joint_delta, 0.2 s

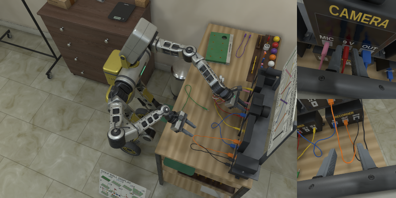R joints 125 63 -123 131 44 -62 -96, 500 -241 1005, 82 -2 -57, -2 -100 0, 45. L joints 94 -1 -99 43 -126 51 61, 740 11 987, 82 -1 -57, -2 -100 0, 21. Torso joints 346. Base. Camera 582 -847 2292, -26 47 -84, 93 37 -7

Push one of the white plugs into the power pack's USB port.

R500500500500500499500500 L509513500531496513515505
